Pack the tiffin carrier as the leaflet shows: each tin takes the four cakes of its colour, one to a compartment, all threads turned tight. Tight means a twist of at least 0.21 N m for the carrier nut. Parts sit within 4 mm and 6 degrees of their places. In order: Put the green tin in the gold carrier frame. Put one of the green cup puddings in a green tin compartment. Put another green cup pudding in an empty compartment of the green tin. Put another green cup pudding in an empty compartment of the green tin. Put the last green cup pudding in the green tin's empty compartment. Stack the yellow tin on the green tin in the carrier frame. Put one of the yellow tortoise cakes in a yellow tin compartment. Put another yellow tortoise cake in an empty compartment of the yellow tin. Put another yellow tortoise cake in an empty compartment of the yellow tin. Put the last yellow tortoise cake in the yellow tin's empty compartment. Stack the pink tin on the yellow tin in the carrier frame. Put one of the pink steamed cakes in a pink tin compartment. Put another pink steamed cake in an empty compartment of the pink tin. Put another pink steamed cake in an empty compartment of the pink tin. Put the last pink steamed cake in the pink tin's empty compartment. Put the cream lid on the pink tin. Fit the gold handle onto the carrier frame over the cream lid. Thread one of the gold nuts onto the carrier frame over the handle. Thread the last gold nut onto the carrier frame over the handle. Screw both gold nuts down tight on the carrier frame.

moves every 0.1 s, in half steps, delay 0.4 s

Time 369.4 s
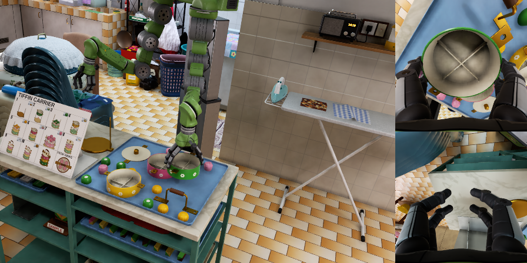C528 R359693710475596488589518457035t518474647i518525646m482525646r482474646e435670747 L507710571500600499405499468126t519575645i518426646m482426646r482575645e513651647

R503468499492502514500 L402456568502542501500
R501482503 L402454568502542501500
R501494503498500504500 L400454567502542501500
L400456567501542503500
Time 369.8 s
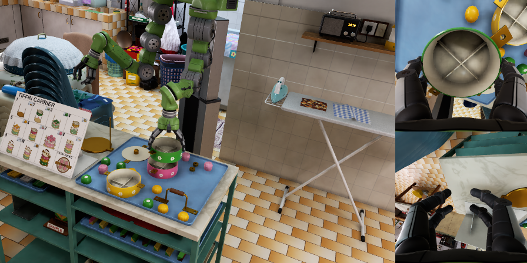C528 R358681709457588479584530454035t518474647i518525646m482525646r482474646e440672750 L486700585501600499400501497126t518575645i518425645m482426646r482575646e509649657

L400458567503540503500
L400456567502540501500
L402454568502542501500
L402458568502542501500
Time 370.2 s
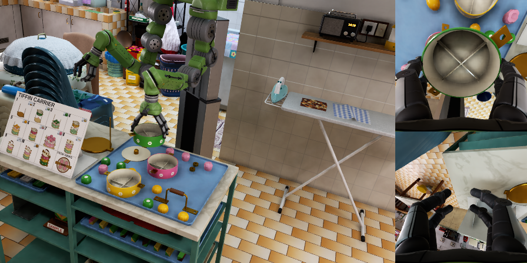C528 R358678708453585477582533453035t518474647i518525646m482525646r482474646e441672750 L465691598501600499404501528126t518575645i518425645m482426646r482575646e505645663

L399464569501542503500e452484494
L399474571501542503500
L399484571501544503500
L399492571502542501500i501522506m501520505
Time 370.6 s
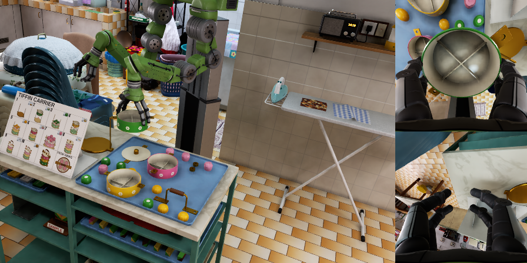C528 R358678708453585477582533453035t518474647i518525646m482525646r482474646e442672751 L443683613501600499417501555126t518575645i518425645m482426646r482575646e499640663

L403496566501540503500
L418500556501534503500
L439504545501528503500
L458506532501520503500
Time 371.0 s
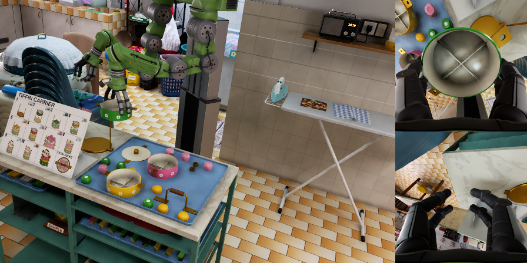C528 R358678709453585477582533453035t518474647i518525646m482525646r482474646e441673750 L422679627501600499438501578126t518575645i518425645m482426646r482575646e489636663

L473504521500512504500
L486502511498506504500
L496500505499502502500
hold
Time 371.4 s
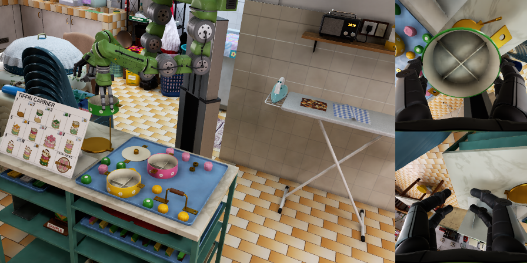C528 R358678709453585477582533453035t518474647i518525646m482525646r482474646e441673750 L405680638501600500457501591126t518575645i518425645m482426646r482575646e477634664

hold
L502498501
Lt499484504i501521506r501475506
hold
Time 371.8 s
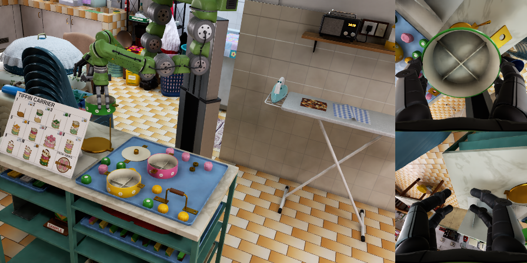C528 R358678709453585477582533453035t518474647i518525646m482525646r482474646e442673750 L402681640500600499461501592126t518575645i518425645m482426646r482575646e474635665

hold
Li501523506r501477506
hold
R504502500 L504498500
L507498499
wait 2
L502496501
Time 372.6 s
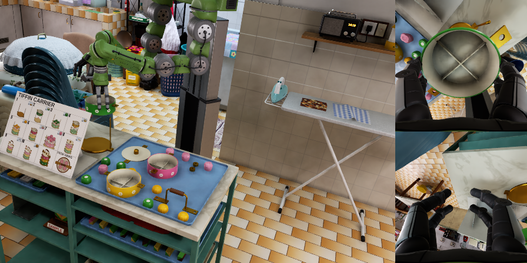C528 R358678709453585477582533453035t518474647i518525646m482525646r482474646e441673750 L402681640500600500461500592126t518574645i518424645m482425645r482574646e474635664

hold
hold
hold
hold
hold
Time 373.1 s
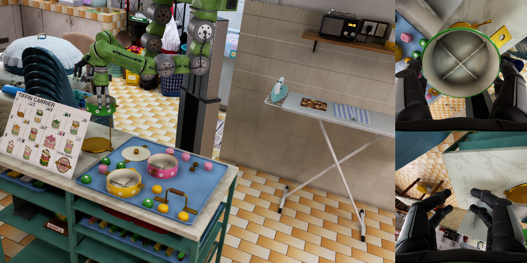C528 R358679709453585477582533453035t518474647i518525646m482525646r482474646e442673751 L402681640500600500461500592126t518574645i518424645m482425645r482574646e474635665

L491502496
L480510491
L473522488
L473536488501500503500
L484548493
R504498502 L497554497t500485505r500478506
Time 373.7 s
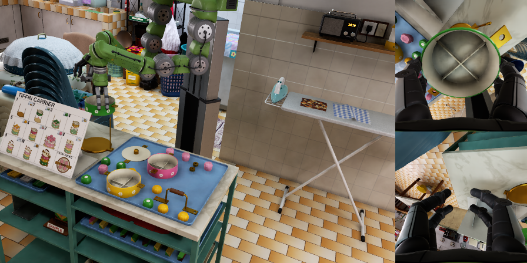C528 R358679709453585477582533453035t518474647i518525646m482525646r482474646e442673751 L401682639500600500461500592126t518574645i518424645m482425645r482574646e473635664

L504546500
L504538500
L504544502
L502558501
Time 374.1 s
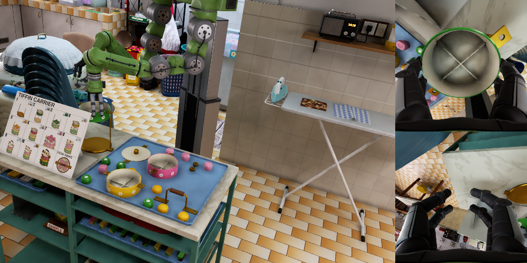C528 R358679708453585477582533453035t518474647i518525646m482525646r482474646e442673751 L396691637500600500461500592126t518574645i518424645m482425645r482574646e469637662

L502564501
L502564501
L504562502
L504562500
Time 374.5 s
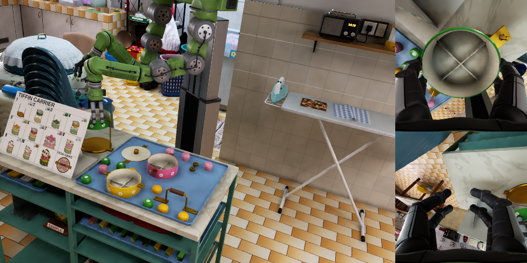C528 R358679709453585477582533453035t518474647i518525646m482525646r482474646e442673751 L396701637500600500461500592126t519574646i518424645m482425645r482574646e469642662

L504564500
L502560501
L502548501m500522506r500479506
L502534501t500488504i500517506m500516506r500484505
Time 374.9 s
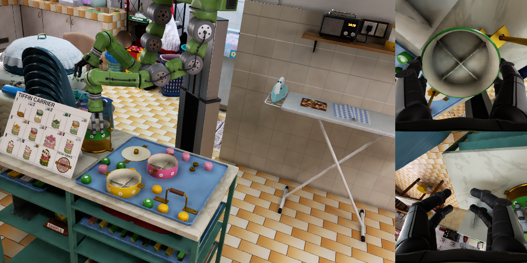C528 R358679709453585477582533453035t518474647i518525646m482525646r482474646e442673751 L396716637500600500461500592126t519574646i518424645m482425645r482574646e469647663

L504518500t500496501i500506502m500505502r500495502
Lt500501500i500499500m500499500r500500501
L504500500t500501500i500499500r500501500
Lt500501500i500499500m500499500r500501500
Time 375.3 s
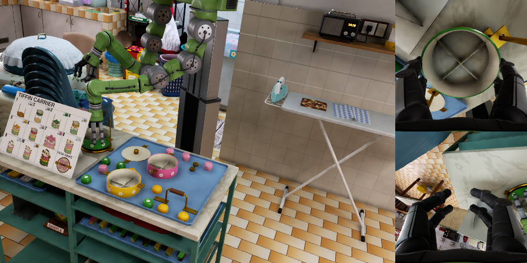C528 R358679709453585477582533453035t518474647i518525646m482525646r482474646e442673751 L396728637500600500461500592126t519574646i518424645m482425645r482574646e468650662

Lt500501500i500499500m500499500
Lt500504498i500496498m500496498r500504498
Lt500509494i500493495m500493495r500508494
Lt500506495i500495496m500494496
L502498501t500503498i500498498m500497498r500504497
hold
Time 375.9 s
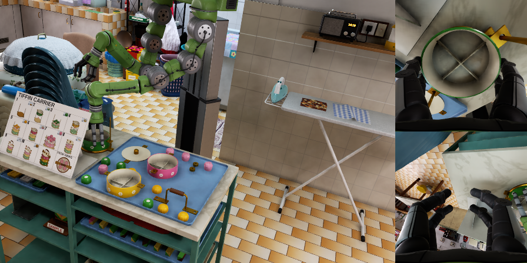C528 R358679709453585477582533453035t518474647i518525646m482525646r482474646e442673751 L396729637499600500461500592126t519578645i518421644m482421644r482578645e468650662

Lt500499501
hold
hold
hold
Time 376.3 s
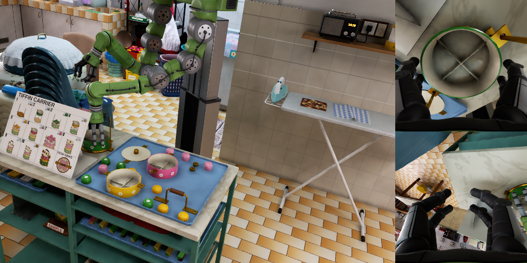C528 R358679709453585477582533453035t518474647i518525646m482525646r482474646e442673751 L396729637499600500461500592126t519585640i518416640m482415641r482585640e468650662

L502484501
L503464499t500497502i500502502m500504503r500498502
L504434500500498500500t500492505i500507505m500510506r500492505e504478500
L508408497500494500500t500488505i500512506m500514505r500488506
L510384493500490500500t500490504i500513505m500515504r500487505
L514374489501484498500t500493501i500512502m500511501r500489502
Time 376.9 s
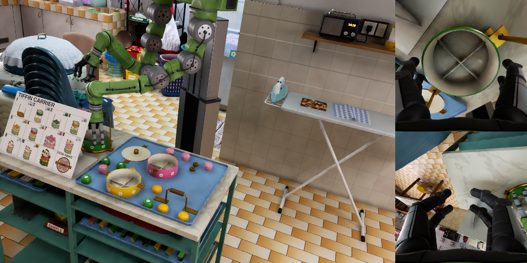C528 R358679709453585477582533453035t518474647i518525646m482525646r482474646e442673751 L396727637499600500461500592126t519584641i518416640m482416641r482585640e468650662

L518370479501472498500i500511501m500511500r500490501
L527378468501458498500t500497500i500512500m500511500r500488500
L542396451499434497500t500495500i500511500m500512500r500488500
L558416434499412497500t500490500i500511500m500512500r500489500
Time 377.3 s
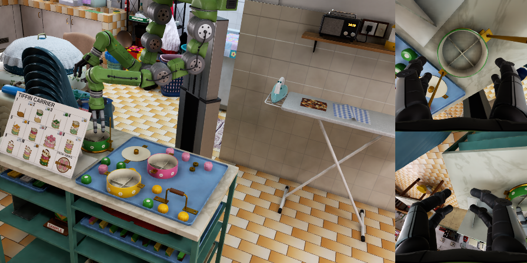C528 R358679709453585477582533453035t518474647i518525646m482525646r482474646e442672751 L397707636498600500456499590126t519571646i518428646m482432647r482572646e471646663

L565430426500402500500t500489500i500511500m500512500r500488500
L564436423500398500500t500490500i500511500m500512500r500488500
L564446423499398497500t500491500i500511500m500512500r500488500e517464472
L565458422497398497500t500491500i500512500m500512500r500488500e518458473
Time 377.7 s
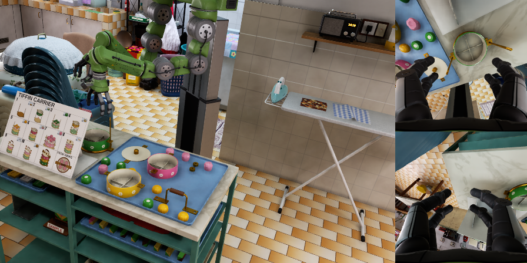C528 R358679709453585477582533453035t518474647i518525646m482525646r482474646e442672751 L404683628498600498426500567106t519565647i518443647m482446647r482557647e473638660

L566480424497398497500t500491500i500512500m500505500r500488500e518472473
L562508429499402497500t500490500i500505500m500505500r500495500e515500472
L548558445499426497500t500490500i500505500r500496500
L531602464498452499500t500489500
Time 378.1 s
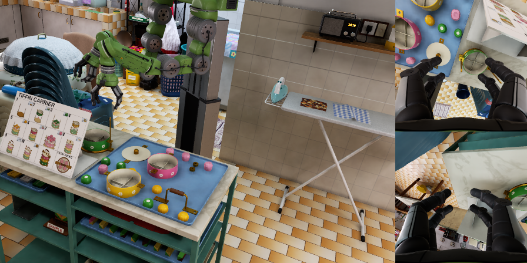C528 R358679709453585477582533453035t518474647i518525646m482525646r482474646e442672751 L417670611499600497400499499079t519552647i518457647m482460647r482543647e479633655

L520626478498470499500t500498500i500506499m500505499r500494499
L515630487498480499500t500494499i500513498m500512498r500487498
L510628491498486499500t500499500i500501500m500501500r500499500
L510624493497486501500t500497500i500496501m500496501r500504501
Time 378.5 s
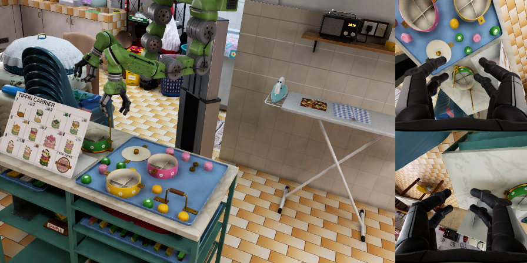C528 R358679709453585477582533453035t518474647i518525646m482525646r482474646e442673751 L429677598503600497420500441058t519539647i518465647m482466647r482535647e482633650

L510608493497488503500
L509588495498492504500
L506562496499494502500
L503542499497496501500
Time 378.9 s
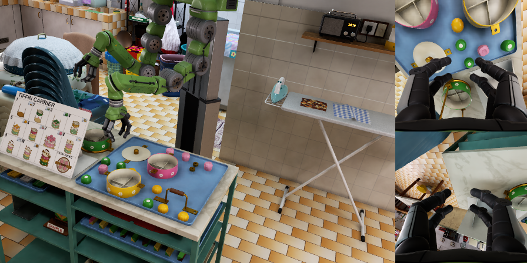C528 R358679709453585477582533453035t518474647i518525646m482525646r482474646e442673751 L432705594505600497430501429046t519534646i518472646m482472646r482528646e484648649

L502522501
L501510503
L502502501
L502500501
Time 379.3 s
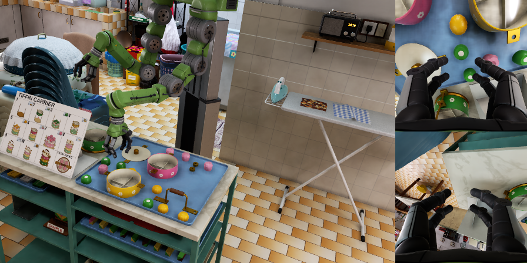C528 R358679709453585477582533453035t518474647i518525646m482525646r482474646e442673751 L433722593504600497435501424050t519533646i518467647m482468647r482533647e485654649

hold
hold
hold
hold
hold
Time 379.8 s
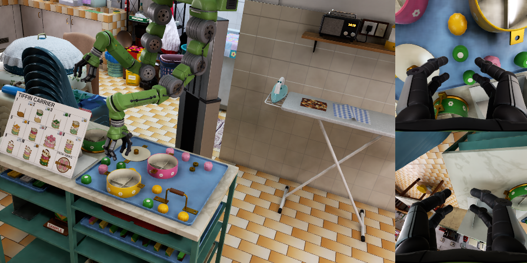C528 R358679709453585477582533453035t518474647i518525646m482525646r482474646e442673751 L433724593504600496435500424050t519533646i518467647m482468647r482533647e486655649

L501498503
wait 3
L501508503
L501522503500498500500
L501536503
L503546503
L501540503
L501528503t500497500i500503500m500503500r500497500
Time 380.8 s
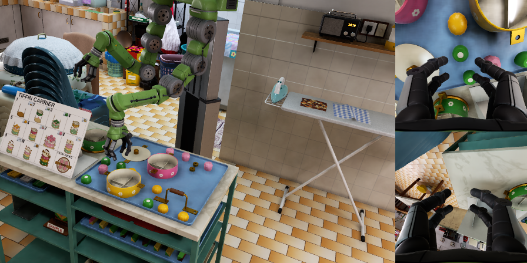C528 R358679709453585477582533453035t518474647i518525646m482525646r482474646e442673751 L433725593504600496435500424050t519533646i518467647m482468647r482533647e486656649

L502514501t500492500i500509500m500509500r500491500
L504506502t500488500i500513500m500512500r500488500
Lt500488500i500513500m500513500r500488500
L502500501t500499500i500503499m500506500r500494500
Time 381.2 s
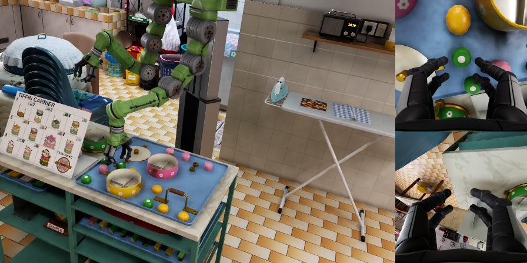C528 R358679709453585477582533453035t518474647i518525646m482525646r482474646e442673751 L433734593504600497436500423050t519533646i518467647m482468647r482533647e485657649

Lt500496498i500508497m500503498r500497498
L502500501502500501500t500495497i500510496m500502497r500497497
L502500501t500491498i500512497m500505498r500495498
hold
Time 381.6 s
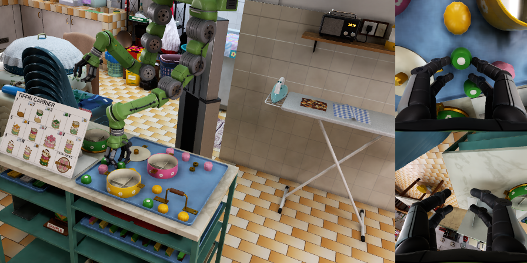C528 R358679709453585477582533453035t518474647i518525646m482525646r482474646e442673751 L433736593504600496436500423036t519525648i518473648m482479647r482522647e485657649

hold
hold
L501486503
L500470504500498500500
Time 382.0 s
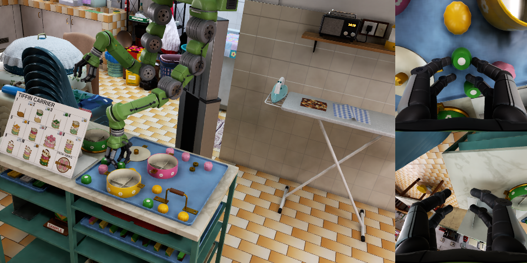C528 R358679709453585477582533453035t518474647i518525646m482525646r482474646e442673751 L433736593504600497436500423034t519525646i518475647m482483644r482517644e485657648

L497444507500494500500
L491422516500490500500
L481404529500482500500
L470396544500472500500
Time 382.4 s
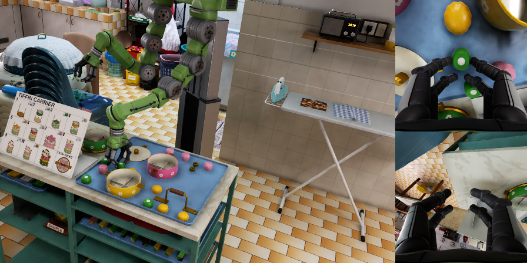C528 R358679709453585477582533453035t518474647i518525646m482525646r482474646e442673751 L433735593504600497436500423032t519524647i518476647m482486644r482514644e485657649

L462394551501466498500
L461398555501462498500
L459400558503460499500
L455404561503458499500
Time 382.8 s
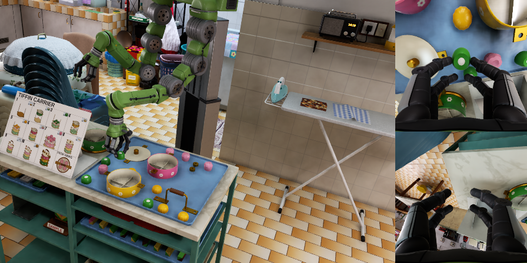C528 R358679708453585477582533453035t518474647i518525646m482525646r482474646e442673751 L431720597503600497442499418031t519523647i518476647m482486644r482514644e485655651

L450414568503454499500
L444430578503446499500
L438456586501440498500e461462520
L437480588501440498500e462472522
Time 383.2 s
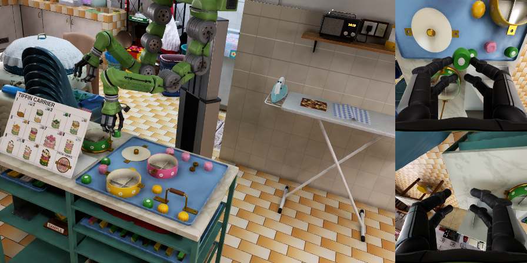C528 R358679709453585477582533453035t518474647i518525646m482525646r482474646e442673751 L422699608504600498466499406031t519523647i518477647m482486644r482514644e482650654

L449496576502450501500e467492520
L461506559502460501500
L474508539502472501500
L484506526501482503500
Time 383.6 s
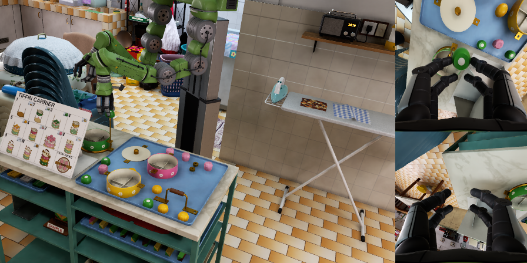C528 R358679709453585477582533453035t518474647i518525646m482525646r482474646e442673751 L411684624505600500504499400031t519523647i518477647m482486644r482514644e474642658

L494504515501490503500
L499502506
L501498503
L502498501500500500500
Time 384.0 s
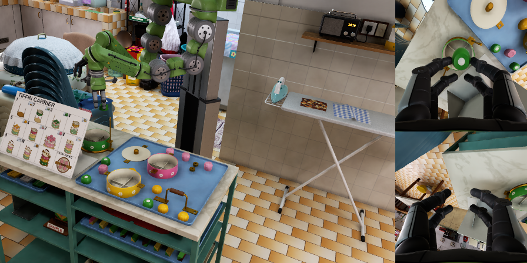C528 R358679709453585477582533453035t518474647i518525646m482525646r482474646e442673751 L401685637505600501534500406031t519523647i518477647m482486644r482514644e468642661

L502498501
hold
hold
hold
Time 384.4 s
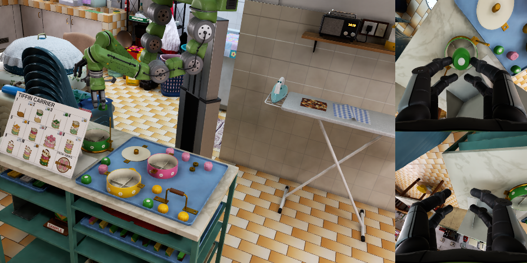C528 R358679709453585477582533453035t518474647i518525646m482525646r482474646e442673751 L400686639504600502538500408031t519523647i518477647m482486644r482514644e468643662

hold
hold
L504498500
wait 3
L503512499
L503530499
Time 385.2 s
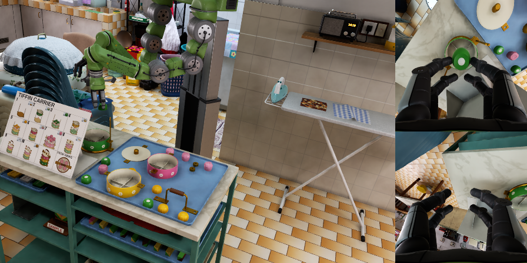C528 R358679709453585477582533453035t518474647i518525646m482525646r482474646e442673751 L400686639505600502538500408031t519523647i518477647m482486644r482514644e468642662

L503556499
L503580499
L502604501
L502616501
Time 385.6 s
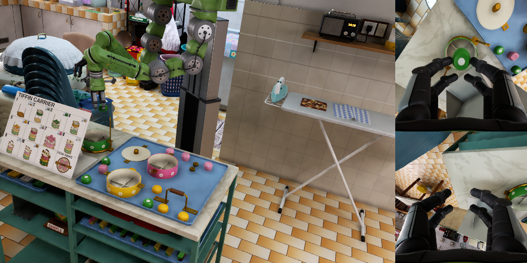C528 R358679709453585477582533453035t518474647i518525646m482525646r482474646e442673751 L400688639505600502538500408031t519523647i518477647m482486644r482514644e468643662

L504612502
L504602502
L504584502
L504564502
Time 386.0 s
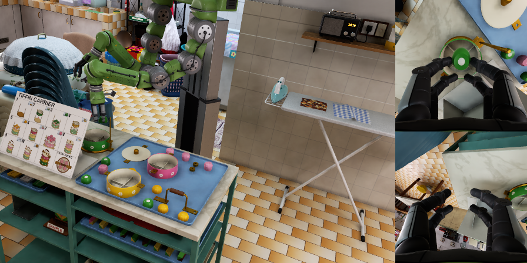C528 R358679709453585477582533453035t518474647i518525646m482525646r482474646e442673751 L400707638506600502538500408031t519523647i518477647m482486644r482514644e469651662

L502546501
L503534499t500495499i500506499
L503518499t500498500i500502500e496494498
Lt500501500i500499500m500499500r500501500
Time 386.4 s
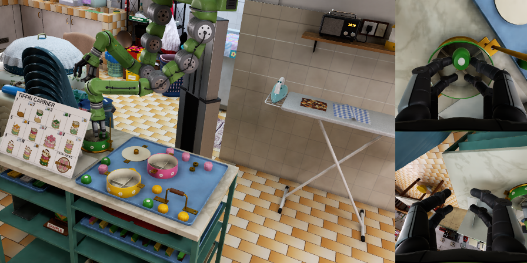C528 R358679709453585477582533453035t518474647i518525646m482525646r482474646e442673751 L400727639505600502538500408031t519523647i518477647m482486644r482514644e469656662

Lt500502500m500498500r500502500
Li500499499m500497500r500503500
Lt500503500i500498499m500497500r500503500
Lt500506500i500496500m500493501r500507501
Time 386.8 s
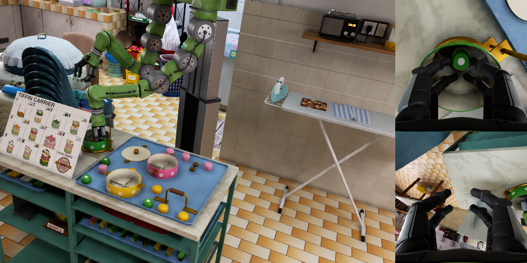C528 R358679709453585477582533453035t518474647i518525646m482525646r482474646e442673751 L400733638505600502538500408032t519523647i518475647m482486644r482514644e469656662

Lt500506500i500496500m500490502r500509502
Lt500507500i500496500m500491502r500508502
Li500496500m500494501r500506501
Lt499506500i500496500
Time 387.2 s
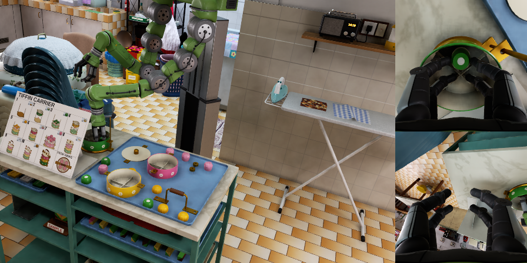C528 R358679709453585477582533453035t518474647i518525646m482525646r482474646e442673751 L400733639505600502538500408036t519525647i518473647m482483644r482517644e469656662

Lt499506500m500498500
Lt499506501i500496501r500501500
Lt499503502i500499501
Lt500500501i500503500m500504499r500496499
Lt500498500i500506499m500507499r500493499
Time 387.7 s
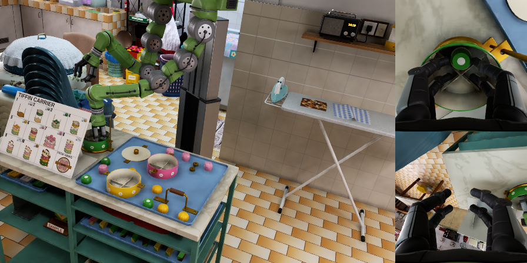C528 R358679709453585477582533453035t518474647i518525646m482525646r482474646e442673751 L400733639505600502539500408041t519528645i518471646m482473646r482527646e469656662

L501494498t500499500i500504499m500504499r500496499
L501482498t500502500i500501500m500498500r500502500
L502460501t500502501i500498501m500493501r500507501
L504436502t500503500i500497500m500493501r500507501
L504408502t500504501i500495501m500494501r500506501
L504386502t500503500i500496500
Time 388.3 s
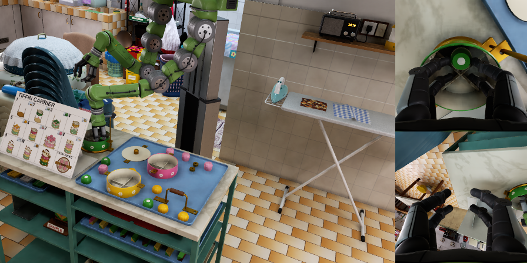C528 R358679709453585477582533453035t518474647i518525646m482525646r482474646e442673751 L400733639505600502539500408038t519527646i518473646m482477646r482523646e469656662

L503376499i500498500
L505376493501502498500
L517386472500510500500m500499500r500501500
L531404446499520502500
